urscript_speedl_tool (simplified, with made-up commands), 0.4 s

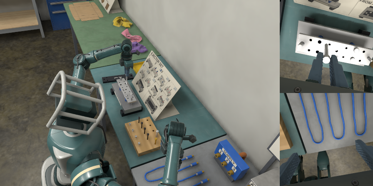R 173 892 533, 0 100 0, 40 0 -92, 110. L -43 920 1169, 0 100 -1, 38 -1 -92, 14. Base. Camera 1140, 3 68 73, 100 -5 0

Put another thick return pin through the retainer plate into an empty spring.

right: speedl(in_tool([0.000, 0.000, 0.000, 0.00, 0.00, 0.00]), a=5)
right: rq_move(0)
left: speedl(in_tool([-0.007, -0.040, 0.006, 0.00, 0.00, 0.00]), a=5)
left: rq_move(255)
set_base([0.000, 0.000, 0.000])
